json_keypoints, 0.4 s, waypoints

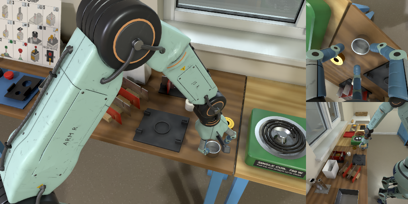R 495 -129 887, 28 -6 -96, -49 85 -20, 63, tips 0 -39 147, 34 20 147, -34 20 147. Base. Camera -11 -336 1624, 50 47 -73, 67 -74 -2
{"arm": {"points": [462.1, -121.1, 1002.0, 515.7, -163.8, 895.1, 475.3, -93.3, 878.8], "thumb": [0.0, -39.2, 146.9], "index": [34.2, 19.8, 146.8], "middle": [-34.2, 19.8, 146.8]}, "base": [0.0, 0.0, 0.000]}

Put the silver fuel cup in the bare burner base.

{"arm": {"points": [469.7, -126.5, 967.2, 514.8, -167.4, 855.8, 473.2, -96.7, 843.8], "thumb": [0.0, -40.0, 147.1], "index": [34.4, 20.0, 146.9], "middle": [-34.5, 20.1, 146.9]}, "base": [-0.6, 0.1, 0.000]}
